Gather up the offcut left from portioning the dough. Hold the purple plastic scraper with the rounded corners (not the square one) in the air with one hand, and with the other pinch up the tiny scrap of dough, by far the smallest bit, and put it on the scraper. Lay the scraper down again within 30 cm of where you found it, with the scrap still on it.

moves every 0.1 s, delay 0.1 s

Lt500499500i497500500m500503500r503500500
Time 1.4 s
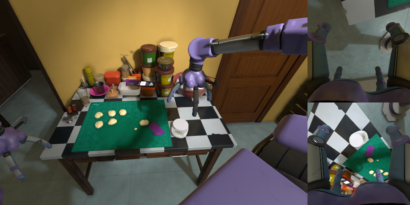C541 R550624404500600500400500493195t500390679i609500679m500609679r391500679 L349661337500600500582500558195t500610679i610500679m500390679r390500679

Lt500494501i491500502m500509502r509500502
Lt500472508i482500505m500518505r518500505
Lt500472507i482500504m500518504r518500504
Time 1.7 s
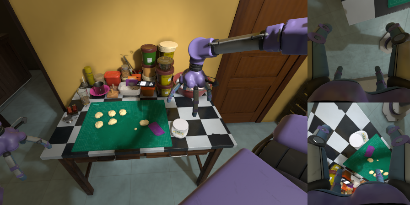C541 R550624404500600500400500493195t500390679i609500679m500609679r391500679 L349661337500600500582500558194t500607679i606500679m500394679r394500679

Lt500472505i482500503m500518503r518500503
Lt500471502i482500502m500518502r518500502
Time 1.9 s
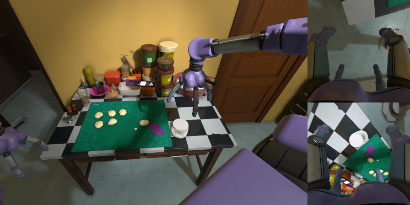C541 R550624404500600500400500493195t500390679i609500679m500609679r391500679 L349661337500600500582500558160t500586686i594500683m500406683r406500683

Lt500471500i482500501m500518501r518500501
Lt500472498i482500501m500518501r518500501
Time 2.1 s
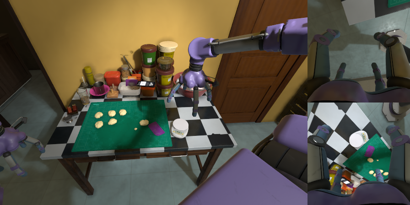C541 R550624404500600500400500493195t500390679i609500679m500609679r391500679 L349661337500600500582500558124t500564688i580500684m500420684r420500684

Lt500474495i482500500m500518500r518500500
Lt500479494i482500499m500518499r518500499
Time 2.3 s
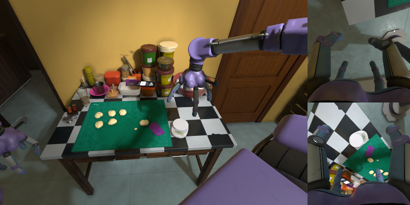C541 R550624404500600500400500493195t500390679i609500679m500609679r391500679 L349661337500600500582500558095t500546686i569500685m500431685r431500685

Lt500486494i482500498m500518498r518500498
Li482500497m500517497r518500497
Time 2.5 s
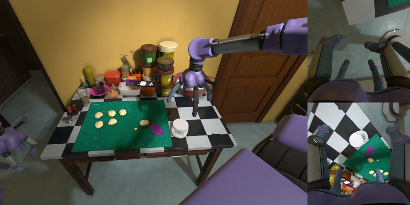C541 R550624404500600500400500493195t500390679i609500679m500609679r391500679 L349661337500600500582500558075t500534683i561500684m500439684r439500684

Li483500496m500515498r517500496
Li485500496m500513498r517500495
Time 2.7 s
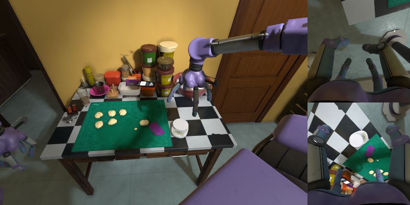C541 R550624404500600500400500493195t500390679i609500679m500609679r391500679 L349661337500600500582500558055t500528679i547500682m500453682r453500682

Ri503500499r497500499 Lm500512498r517500494
Ri513500494r487500494 Lm500512498r516500494
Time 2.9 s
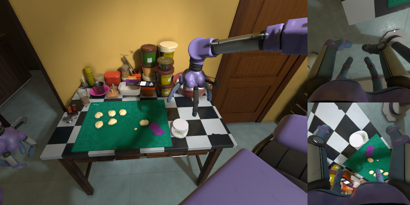C541 R550624404500600500400500493195t500390679i609500679m500609679r391500679 L349661337500600500582500558049t500528679i539500680m500459682r461500680

Ri523500489r477500489 Lm500510498r516500493
Ri526500486r474500486 Lr515500492
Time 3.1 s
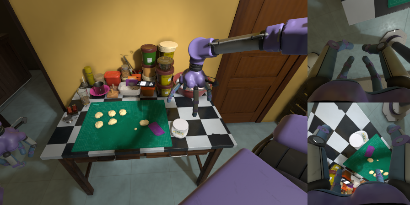C541 R550624404500600500400500493195t500390679i614500677m500609679r386500677 L349661337500600500582500558042t500527679i535500679m500466680r472500676

Ri521500486r479500486 Lr515500491
Ri513500490r487500490 Lr514500491
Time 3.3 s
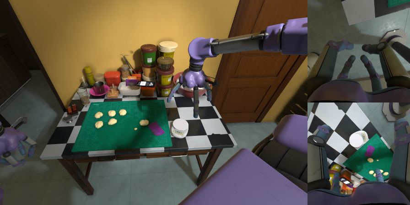C541 R550624404500600500400500493195t500390679i632500669m500609679r368500669 L349661337500600500582500558037t500527679i535500679m500471679r481500672

Ri505500496r495500496 Lr513500490
Ri505500496r495500496 Lr513500490
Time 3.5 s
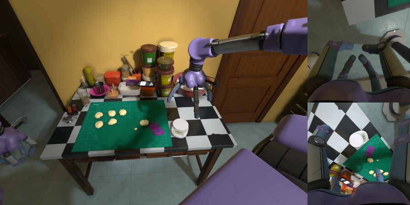C541 R550624404500600500400500493195t500390679i640500663m500609679r360500663 L349661337500600500582500558036t500527679i535500679m500472679r490500666

Rt500501500i504500496m500499500r496500496 Lr512500489
R498503497501500501500t500512500m500488500 L503500501502502500500r511500489
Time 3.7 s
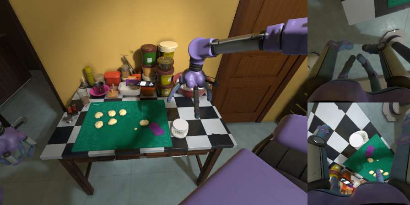C541 R550624404500600500400500493195t500390679i643500660m500609679r357500660 L349661337500600500582500558036t500527679i535500679m500472679r498500659

R495507492502501504500t500512500 L508501502504506499500r511500488
R490514491503501507500t500510499m500490499 L513502504507511499500r510500488
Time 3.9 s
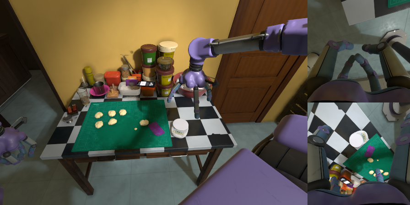C541 R550625403500600501400500493191t500394679i643500661m500605679r357500660 L349661338500600501582499557035t500527679i535500679m500472679r506500653

R485523494503500509500t500506500m500490500 L516502505509513499500r509500487
R482530497503500510500t500505500m500489500 L518503506509514498500r509500487
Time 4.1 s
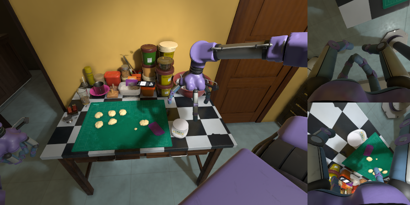C541 R548627401495600503400495494174t500403679i642500661m500597679r358500661 L351662339501600506586496550035t500527679i535500679m500472679r512500645

R483532500502500511500t500505500m500488500 L518503506510515498500r508500487
R485530502502500510500t500507500m500489500 L517502506509514498500r507500486
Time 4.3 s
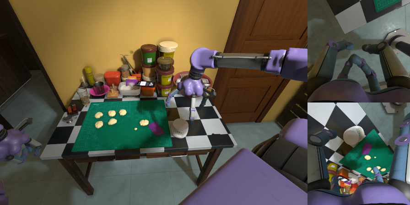C541 R543635401485599505401486494161t500407679i642500661m500588679r358500661 L357662341504599514592491538035t500527679i535500679m500472679r519500635

R487525502503500508500t500508500m500489500 L513502504507511498500r506500486
R487521502503500507500t500508500m500488500 L511502504506510499500r504500488
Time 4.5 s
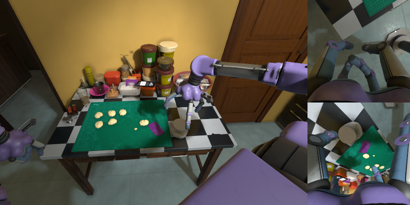C541 R541640401480598505402480494153t500410679i642500661m500583679r358500661 L359663342506598519595489530035t500527679i535500679m500472679r522500629

R486521501503501507500t500508500m500488500 L512502504507510499500r502500491
R481525500504501508500t500508500m500488500 L515502505509512498500r500500493
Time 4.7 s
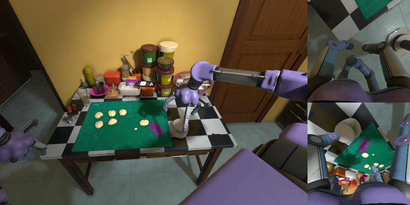C541 R537646401474596508404474493137t500417679i642500661m500574679r358500661 L363663343508597524597487520035t500527679i535500679m500472679r526500619

R478526499505502508500t500508500m500488500 L515503505509514498500r500500496
R478522499504503505500t500508500m500488500 L514503505508513498500
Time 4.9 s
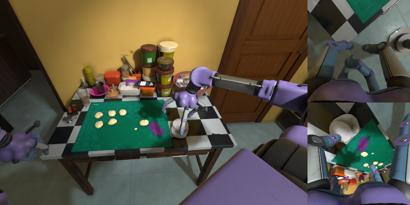C541 R534650401469595510405470493128t500421679i642500661m500569679r358500661 L365663344511595528598485513035t500527679i535500679m500472679r526500615

R479518499503503503500t500508500m500488500 L513502504508511498500
R479514500502503502500t500511500m500488500 L512501504507510498500
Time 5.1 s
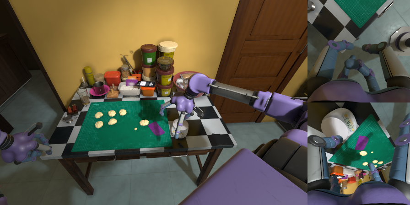C541 R528655401465593514406465494112t500428679i642500661m500559679r358500661 L369664346516593533599483500035t500527679i535500679m500472679r526500614

R480511501501503499500t500512500m500487499 L511502504506509499500
R480508503500503497500t500512500m500487494 L510502504506509499500
